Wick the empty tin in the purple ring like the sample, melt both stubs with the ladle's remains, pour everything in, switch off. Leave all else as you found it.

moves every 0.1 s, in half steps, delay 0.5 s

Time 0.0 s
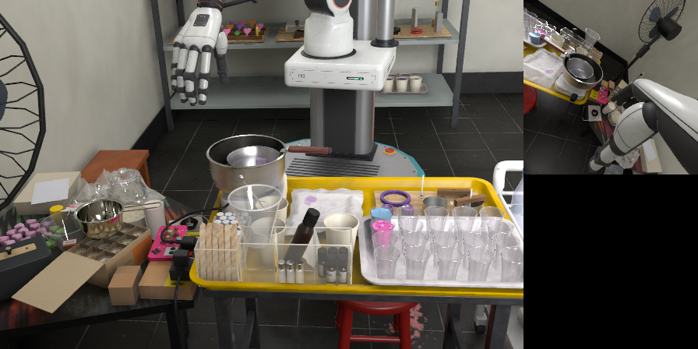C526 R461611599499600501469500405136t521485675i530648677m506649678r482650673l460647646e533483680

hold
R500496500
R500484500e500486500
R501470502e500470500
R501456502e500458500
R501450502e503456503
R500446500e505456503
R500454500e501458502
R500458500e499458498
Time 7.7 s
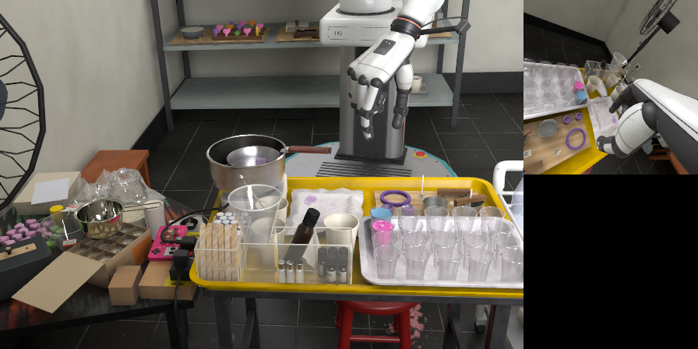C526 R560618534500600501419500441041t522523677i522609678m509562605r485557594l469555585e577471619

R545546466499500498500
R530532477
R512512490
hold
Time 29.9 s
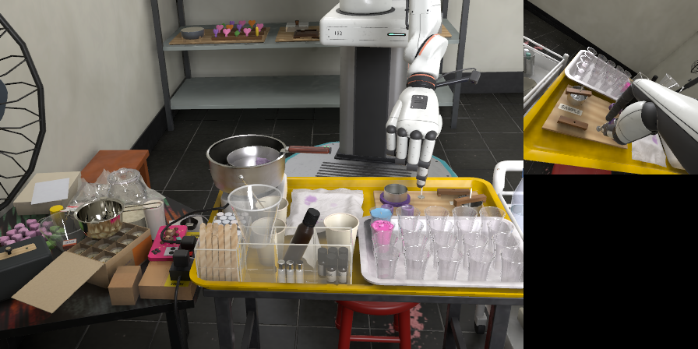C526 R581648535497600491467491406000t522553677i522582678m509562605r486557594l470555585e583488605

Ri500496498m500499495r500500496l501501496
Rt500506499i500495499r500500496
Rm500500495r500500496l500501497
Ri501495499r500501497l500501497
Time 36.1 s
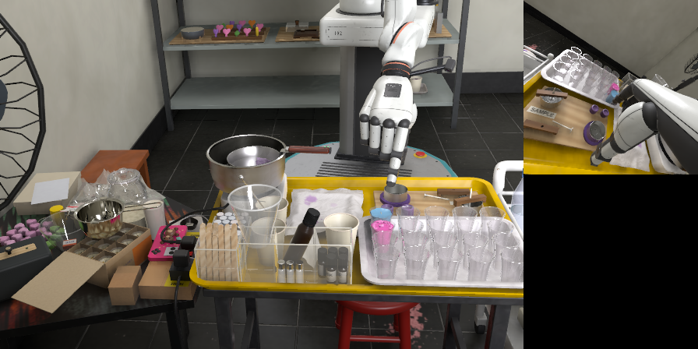C526 R566640533497600491467491406094t521489677i522647677m509562606r486557594l469555584e573482608

R508494501503468500500t500513500i500493499
R508494501502466499500t500511500i500495498
R508494501503466497500t500513500i500493499
R506494500503468497500t500514500i500488500
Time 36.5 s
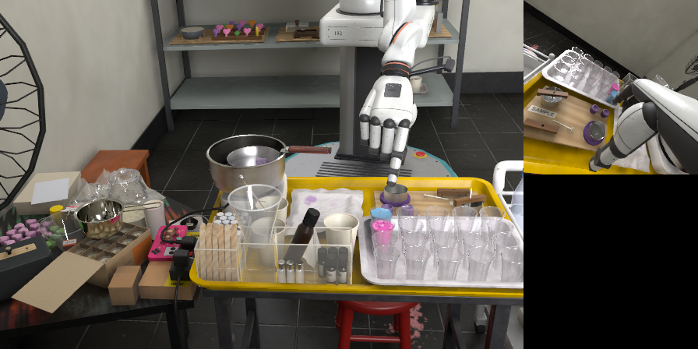C526 R566640533497600492470491405094t521488676i522644678m509562606r486557594l469555584e573482608

R507492499502468499500t500512500i500487500
R507494502502470499500t500509498i499488500
R507494502503470500500t500509492i499488493
R507494502504472499500t500509486i500488487
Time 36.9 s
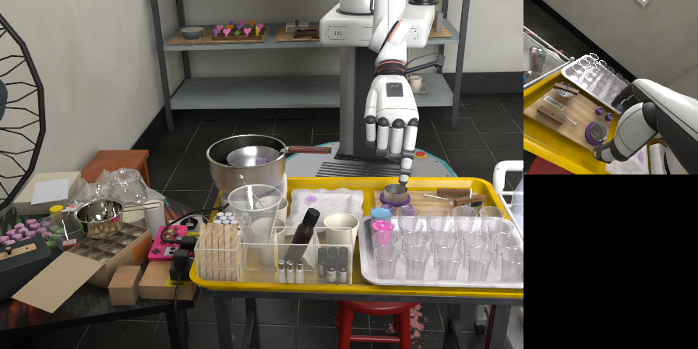C526 R568640533498600493493493400070t521505677i522632678m509562606r486557594l469555584e569481609

R508494501503472497500t500507486i502488480
R507496502502472499500t500503492i502489485
R506496500502470499500t502506491i502490492
R507496502504470499500t502511493i501490498
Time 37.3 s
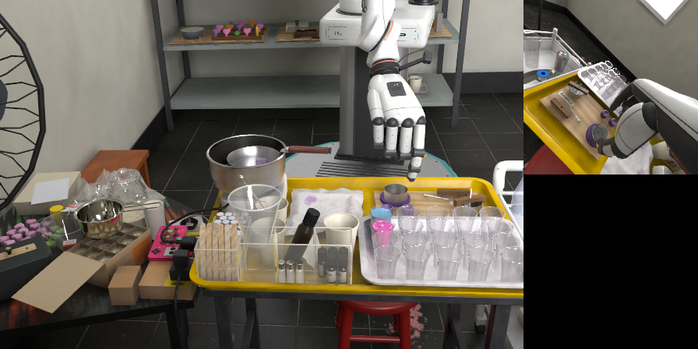C526 R570639533499600495517495402047t522520676i521616678m509562606r486557594l469555584e564481610

R507496502504468499500t502511495i501489500
R510496502503466500500i501495500
R510496502502464499500t501504500i501495500
R511496501502464499500t500505500i500496500
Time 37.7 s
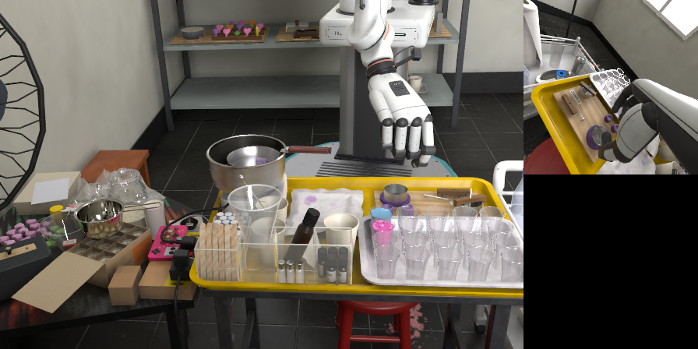C526 R571638533499600497537497407030t522529661i523599657m509562606r486557594l469555584e561481610

R510496502502464499500t500498499i500498499
R511496501502464499500t500505497i501491496m500500497r500500497l501500498
R510498502500464500500t500502500i500499500m500501500r499500500l501500501
R511500501499464498500t500505501m500500501
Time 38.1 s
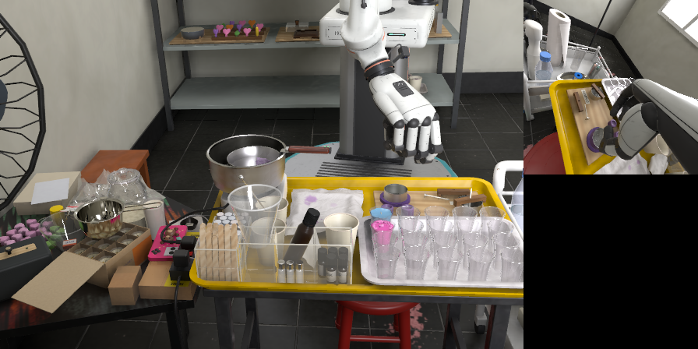C526 R573637533499600499559500420014t524540655i525589657m509562605r486557594l469555584e559483609

R511498501500464497500t500500501i499501501r500500501l500500501
R511498501502464499500t501508497i502492496m500500498r500500497l500500498
R513498502500464500500t500501500i500501500m499500500r501500500l501500500
R511498501500464500500t500501501i500502501m500500501r500500501l500500501
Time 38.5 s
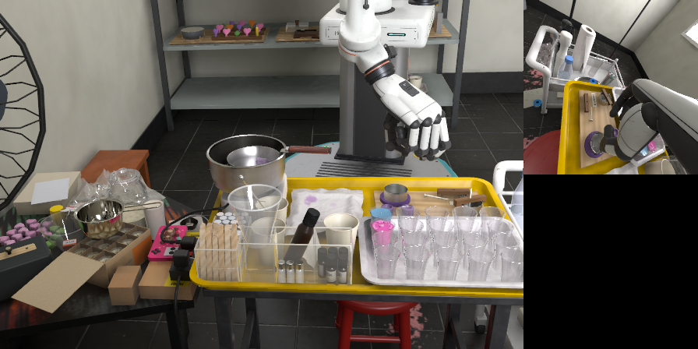C526 R576637533499600500579500439008t524544653i526583655m509561604r486557593l470555583e558486607

R511498501502464499500
R511498501502464499500
R513498502500462500500
R511498501500464500500l501500500
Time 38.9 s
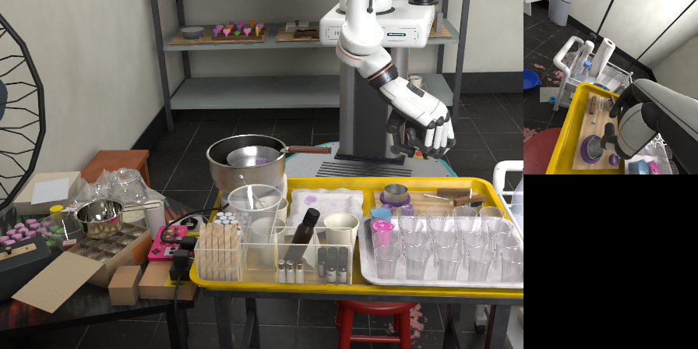C526 R578637533500600500593500462001t525549653i526581654m509562604r486557592l470555583e557490604

R510500502500464500500
R510500502500464500500
R510500502502464499500
R507502502502464499500
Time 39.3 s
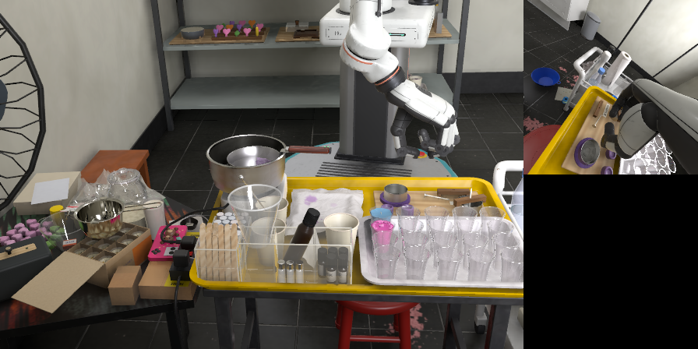C526 R581637533500600500599500490004t525548655i526585657m509561606r486557594l469555585e558495601

R506504500500464500500
R507502502500464500500
R507502502500464500500
R507502502500464500500
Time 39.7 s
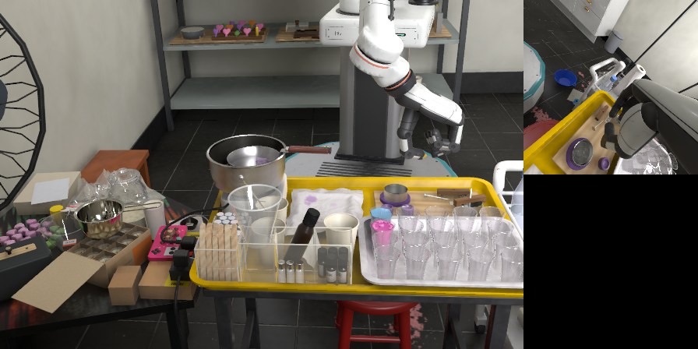C526 R583637533500600500598500517004t525548655i526585657m509561606r486557594l470555585e561500598

R507502502500464500500
R507502502500464500500
R506504500500466500500
R506510500500464500500
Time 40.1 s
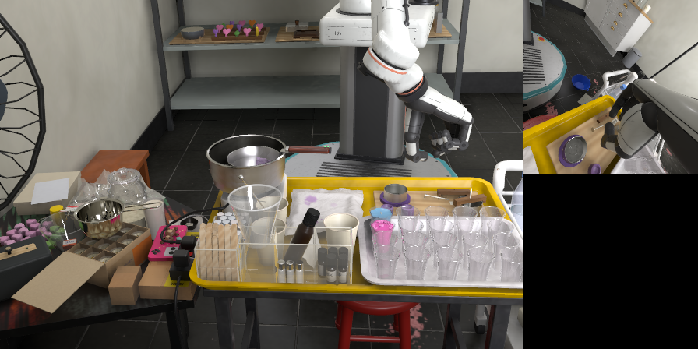C526 R584638534500600500590500544004t525548655i526585657m509561606r486557594l470555585e563507594

R504518502500464500500
R503528503501464502500
R503536503500466503500
R501538502498470501500
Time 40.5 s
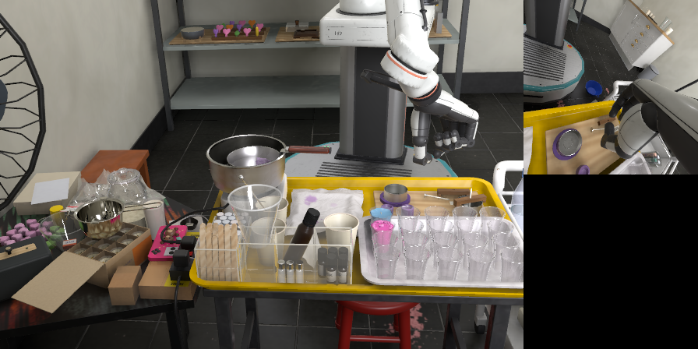C526 R586639533501600500575500566004t525548655i526585657m509561606r486557594l470555585e567513592

R500532500498476501500
R498522501500484500500
R500510503500492500500
hold
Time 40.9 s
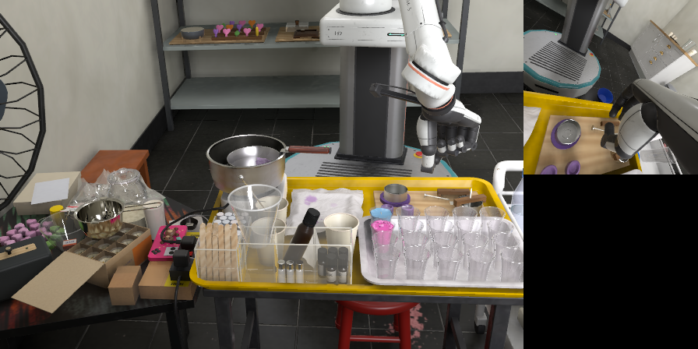C526 R587644533500600501554499584004t525548655i526585657m509561606r486557594l470555585e572523590

hold
hold
R498508501500496503500
R498518501501490504500
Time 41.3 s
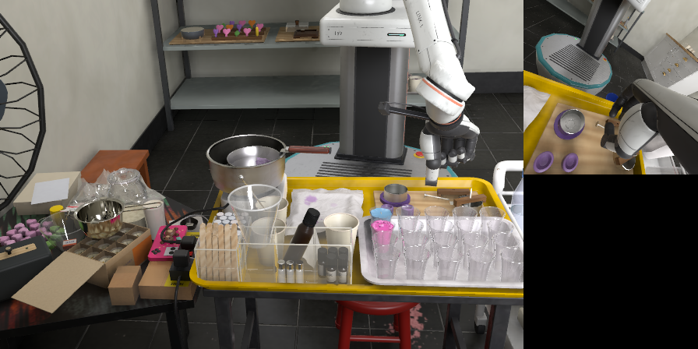C526 R587651534500600501540499592004t525548655i526585657m509561606r486557594l470555585e575532589

R500526503502486506500
R498526501501486507500
R498524501
R500520500498496501500
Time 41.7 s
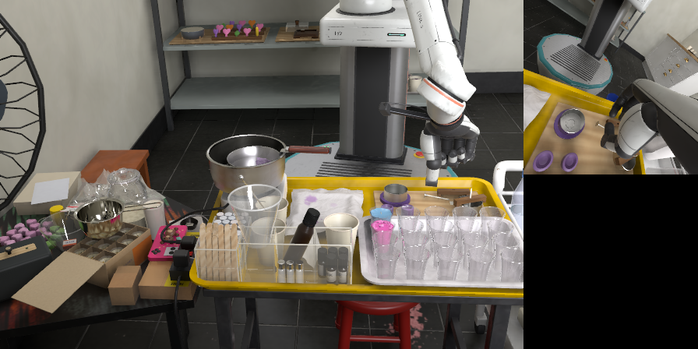C526 R587651533500600500539500592004t525548655i526585657m509561606r486557594l470555585e575532589

R501520502
R501518502
R498510501
hold
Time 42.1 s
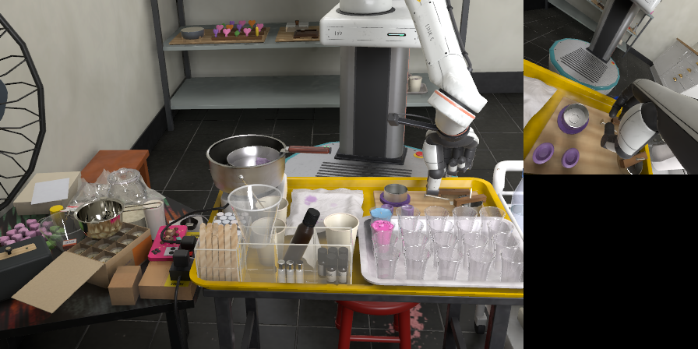C526 R586656534495600502530500595004t525548655i526585657m509561606r486557594l470555585e578540589

R498498501
hold
hold
hold
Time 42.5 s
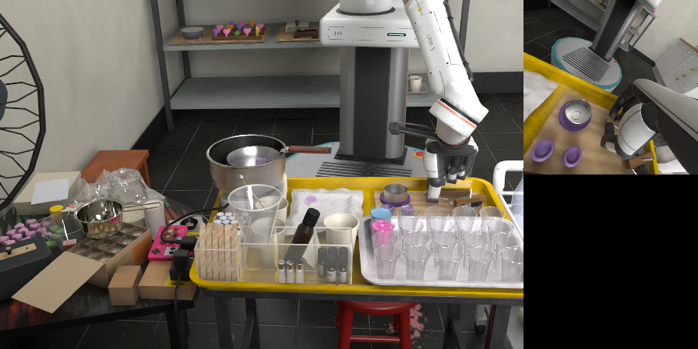C526 R587661534495600502529500596004t525548655i526585657m509561606r486557594l470555585e578546589

R500500503
hold
R500500503
R498500501
R498502501
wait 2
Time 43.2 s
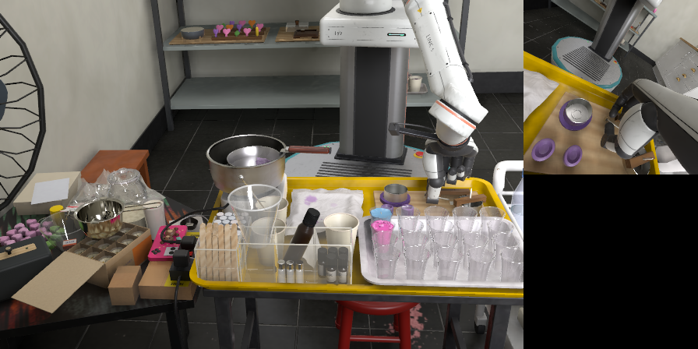C526 R586661534495600501529500596004t525548655i526585657m509561606r486557594l470555585e578546589

hold
hold
hold
R498500501
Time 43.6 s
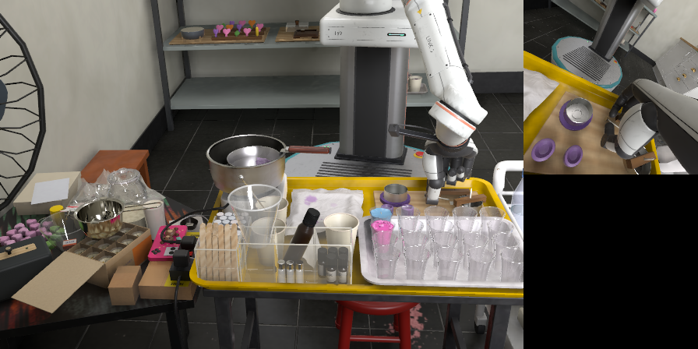C526 R586662534495600501529500596004t525548655i526585657m509561606r486557594l470555585e578547589

hold
R500502503
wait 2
R498500501
hold
Ri499501501
